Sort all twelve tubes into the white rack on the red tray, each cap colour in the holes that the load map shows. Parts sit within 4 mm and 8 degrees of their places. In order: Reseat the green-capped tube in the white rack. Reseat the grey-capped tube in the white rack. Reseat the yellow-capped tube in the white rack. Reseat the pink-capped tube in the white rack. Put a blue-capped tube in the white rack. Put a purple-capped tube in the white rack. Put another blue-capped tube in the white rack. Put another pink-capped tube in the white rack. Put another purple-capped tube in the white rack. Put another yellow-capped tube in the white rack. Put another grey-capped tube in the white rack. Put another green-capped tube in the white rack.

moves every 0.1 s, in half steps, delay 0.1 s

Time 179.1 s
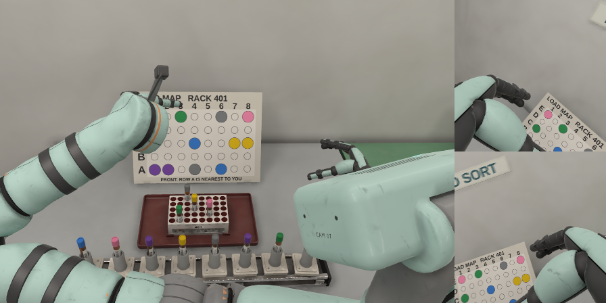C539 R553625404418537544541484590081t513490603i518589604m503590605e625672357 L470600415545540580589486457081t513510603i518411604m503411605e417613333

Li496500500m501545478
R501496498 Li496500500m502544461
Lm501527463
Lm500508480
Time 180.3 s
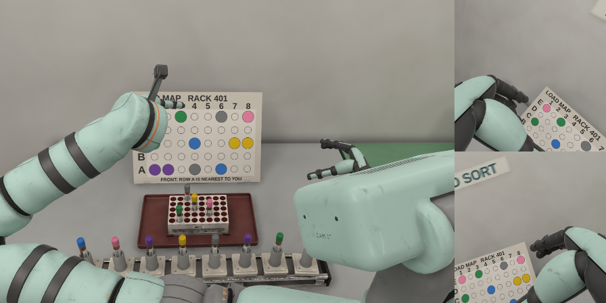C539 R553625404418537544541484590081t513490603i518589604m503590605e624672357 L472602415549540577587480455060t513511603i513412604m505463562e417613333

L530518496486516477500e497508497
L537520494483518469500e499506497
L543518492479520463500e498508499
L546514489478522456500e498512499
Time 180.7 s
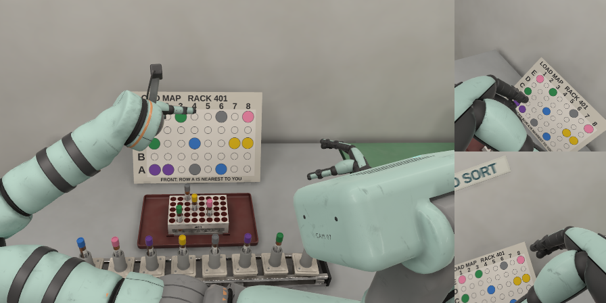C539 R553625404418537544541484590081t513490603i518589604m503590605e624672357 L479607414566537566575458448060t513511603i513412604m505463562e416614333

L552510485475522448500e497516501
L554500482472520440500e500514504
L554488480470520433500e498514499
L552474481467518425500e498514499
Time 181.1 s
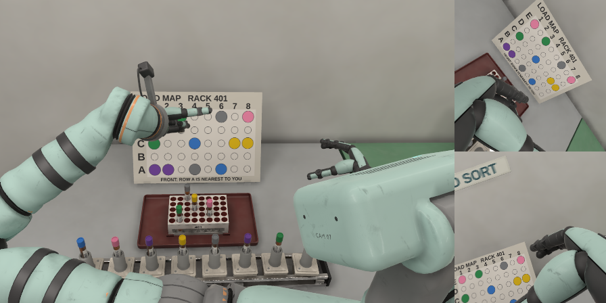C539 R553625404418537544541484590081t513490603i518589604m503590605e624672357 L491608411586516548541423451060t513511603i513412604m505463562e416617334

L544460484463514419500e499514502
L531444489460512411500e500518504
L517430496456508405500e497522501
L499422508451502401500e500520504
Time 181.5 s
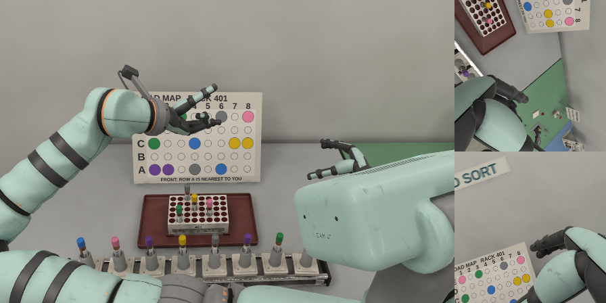C539 R553625404418537544541484590081t513490603i518589604m503590605e624672357 L499597409586472542480405476060t513511603i513412604m505463562e416619334

L477422523446498398500e500522504
L455426537443496395500e500520500
L434436552439492393500e500522500
L416456564435488393500e498526504
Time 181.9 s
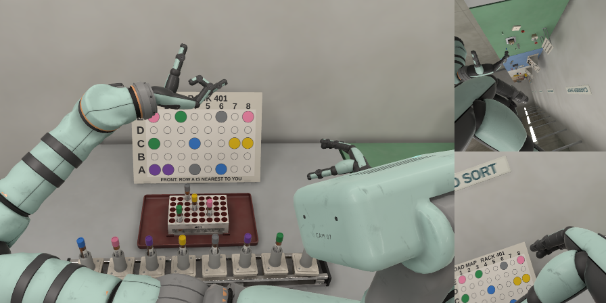C539 R553625404418537544541484590081t513490603i518589604m503590605e624672357 L491580416548440564418444509060t513511603i513412604m505463562e416622334

L403480573430488396500e498522504
L397506577427488397500e500520504
L397534577424486399500
L404562572422486403500
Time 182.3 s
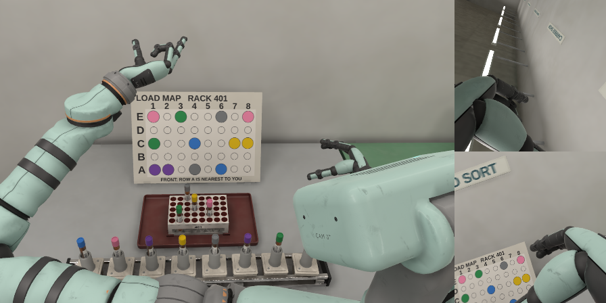C539 R553625404418537544541484590081t513490603i518589604m503590605e624672357 L468579434500466594404525509060t513511603i513412604m505463562e416626335

L415584561422486408500e501524503
L429600548423488412500e501520503
L449610532423492416500e502518505
L466614518423494421500e502516505
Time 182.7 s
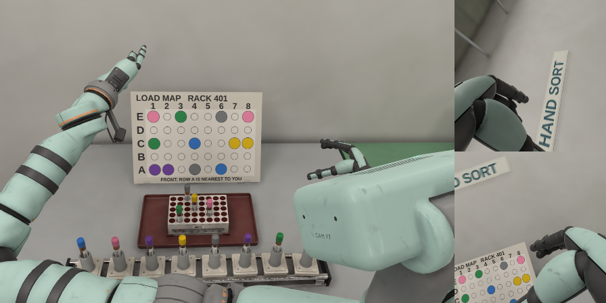C539 R553625404418537544541484590081t513490603i518589604m503590605e624672357 L450601448490530595442576470060t513511603i513412604m505463562e416630335

L481612505427494427500e502514501
L492608494428496434500e502512501
L499600482430498439500e502512501
L505596474435498444500e501512498
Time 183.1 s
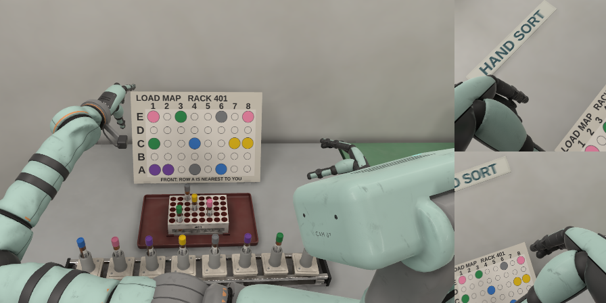C539 R553625404418537544541484590081t513490603i518589604m503590605e624672357 L446628448517574565484567427060t513511603i513412604m505463562e416634336

L506586470439496450500e501508503
L506576466443498456500e502510505
L509562465449500463500e502510501
L511548465457500468500e502508501
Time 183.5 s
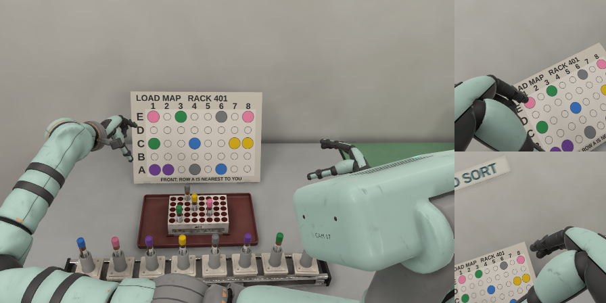C539 R553625404418537544541484590081t513490603i518589604m503590605e624672357 L448648440547584529505530405060t513511603i513412604m505463562e417637335

L510534467464500473500e501504503
L509524474472500479500e501506503
L507516479480502487500e501504503
L506508487488502493500e501502503
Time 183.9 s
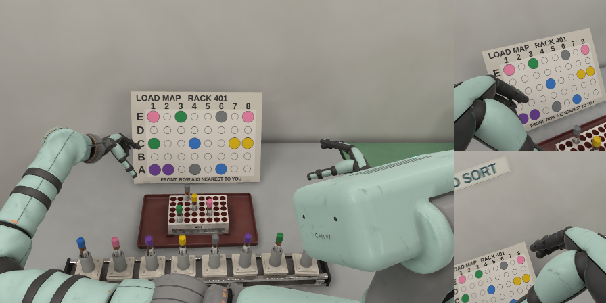C539 R553625404418537544541484590081t513490603i518589604m503590605e624672357 L451656433562578508508504400060t513511603i513412604m505463562e417639335

L503500493495500496500e501502503
hold
hold
hold
hold
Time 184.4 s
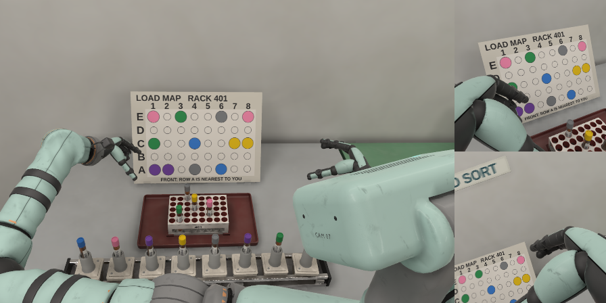C539 R553625404418537544541484590081t513490603i518589604m503590605e624672357 L451656432564576505508500400060t513511603i513412604m505463562e417639335

L503496497
L504494495
L504492495
hold
hold
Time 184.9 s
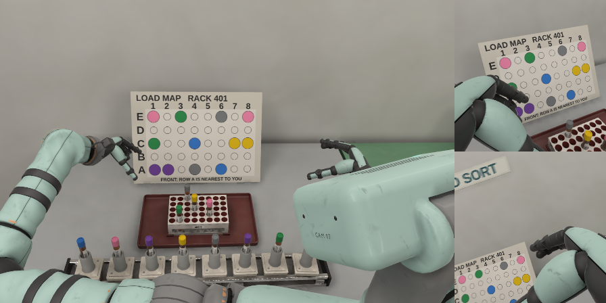C539 R553625404418537544541484590081t513490603i518589604m503590605e624672357 L451656432564576505508500400060t513511603i513412604m505463562e417639335

hold
L516514498500504500500t500496501i500504501
L531534498500508500500t500490501i500510501
L541546500500510500500t500489501i500512501
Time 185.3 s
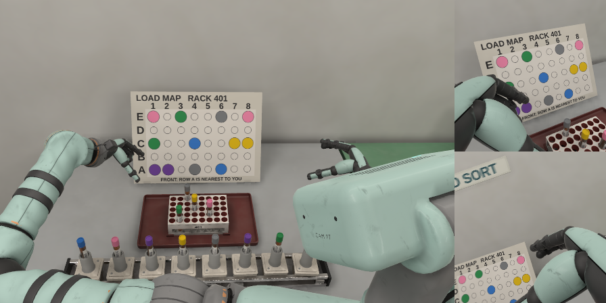C539 R553625404418537544541484590081t513490603i518589604m503590605e624672357 L454659432564576504505500400056t513508604i513416605m505463562e417640335

L549554504500514500500t500487500i500509499
L551556503499518502500t500488500i500508499
L549556502500518500500t500488500i500510500
L548558501502518501500t500495500i500505500
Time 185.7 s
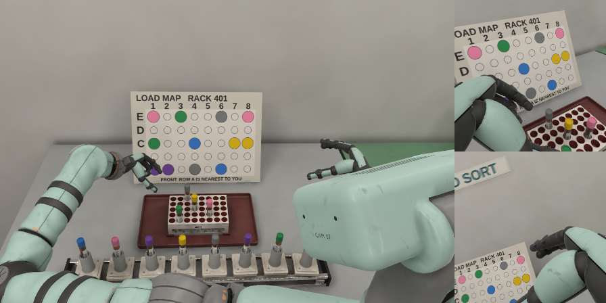C539 R553625404418537544541484590081t513490603i518589604m503590605e624672357 L464671433564577496494499400035t513493605i513429605m505463562e420647339

L545558502502518501500t501482498i501518498m500500498
L541560500500516500500t500498500i500503500m500501500
L535562500500514500500t500498500m500500501
L522550499500510500500
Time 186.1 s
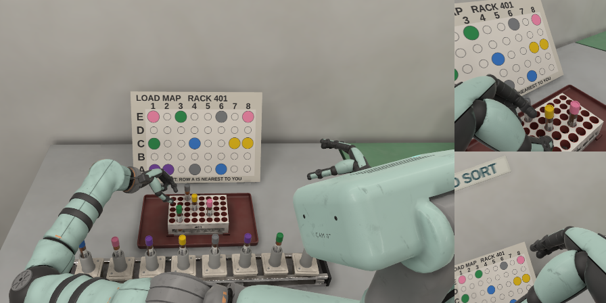C539 R553625404418537544541484590081t513490603i518589604m503590605e624672357 L473685434563576487481500402018t513483604i513440605m505464561e425657344

L512536498
L505518498
hold
hold
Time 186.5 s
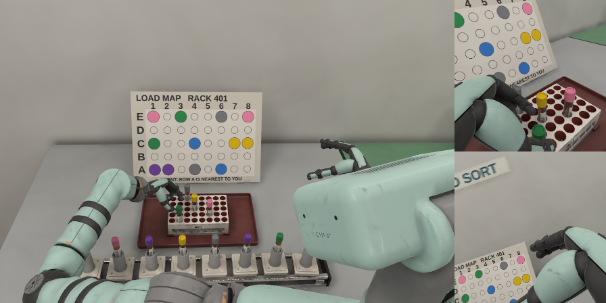C539 R553625404418537544541484590081t513490603i518589604m503590605e624672357 L475693434563576485478500403022t513485604i513436606m505463563e429663346

L501496498
L501500498t500498500i500503500
L501512498t500496500i500505500
L500524500t500496500i500505500
L502518501t500496500i500506500
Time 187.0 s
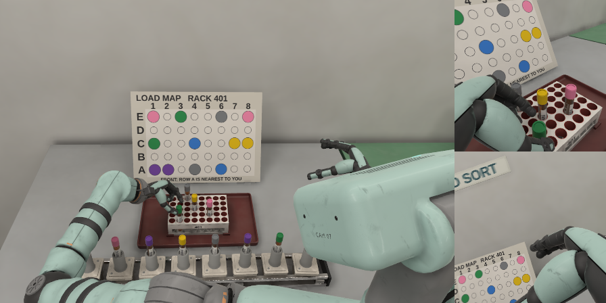C539 R553625404418537544541484590081t513490603i518589604m503590605e624672357 L475695434563577485478500403019t513482604i513439606m505463563e429663345

Lt500496500i500506500
Lt500496500i500506500
L502496496t500496500i500506500
Lt499496500i500506500
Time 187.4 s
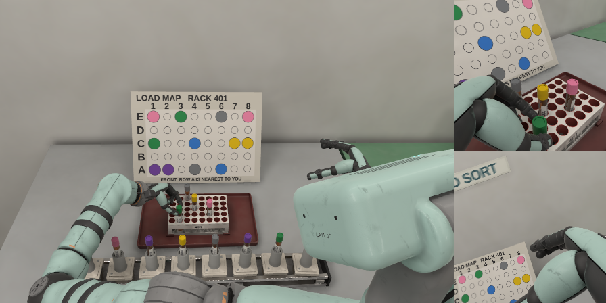C539 R553625404418537544541484590081t513490603i518589604m503590605e624672357 L475697434563576485478500402011t513478605i513446606m505463563e430665346

Lt499496500i500506500
Lt500496500i501506500
Lt501497499i501504498m500500499
Lt501493498i501508497m500500497
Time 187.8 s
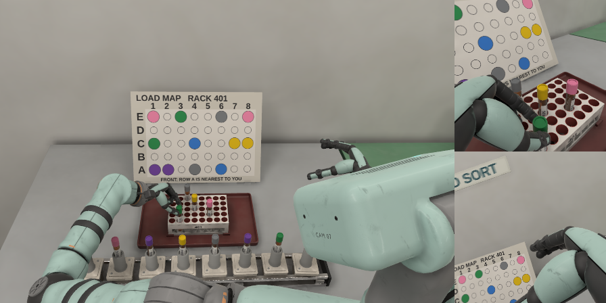C539 R553625404418537544541484590081t513490603i518589604m503590605e624672357 L475697434563576485478500402007t513476605i513450607m505463563e430665346

Lt501492498
L501492498t501491498i501508498m500500497
L502476496m500500497
L502456496
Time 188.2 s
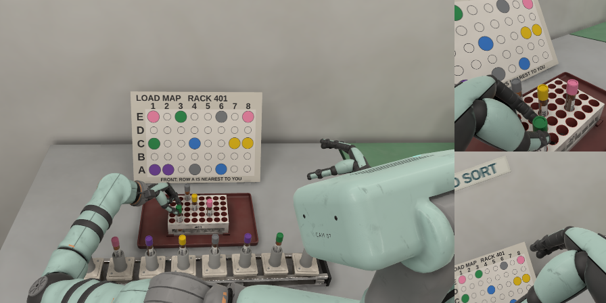C539 R553625404418537544541484590081t513490603i518589604m503590605e624672357 L475696434563576485478500402006t513475605i513451606m505463559e430665346

L503438497m500500497
L503428499
L497430503500488500500
L492440509500474500500i501508497m500500498e483472493
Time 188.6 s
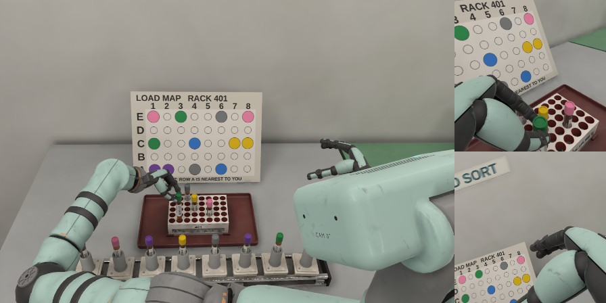C539 R553625404418537544541484590081t513490603i518589604m503590605e624672357 L475683434563577486479500402006t513475605i513451606m505463556e427658346

L487460520502468501500e491482496
L481482529503468499500e496488500
L480504531501468498500m500500498e499498502
L484522528500470500500
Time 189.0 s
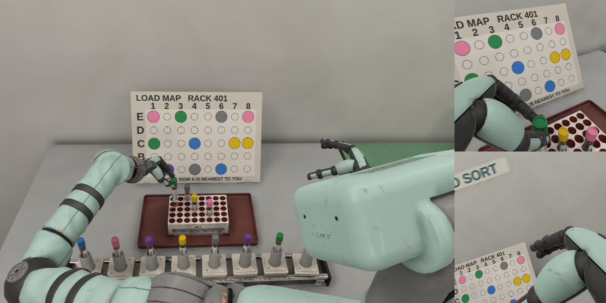C539 R553625404418537544541484590081t513490603i518589604m503590605e624672357 L471677440564577502503500400006t513475605i513451606m505463555e424653345

L491530516499482502500
L496530505
L501518498502498501500
hold
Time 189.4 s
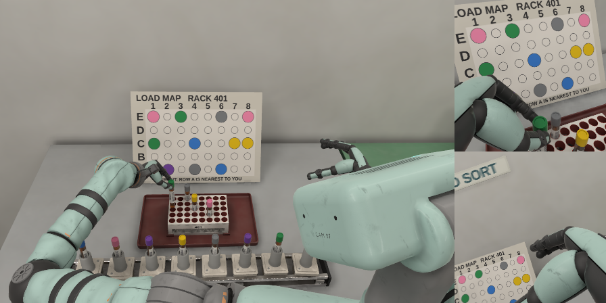C539 R553625404418537544541484590081t513490603i518589604m503590605e624672357 L469684444563577509514500401006t513475605i513451606m505463553e425655346

L502496496
hold
hold
L502500501497500501500
L499504502496500500500
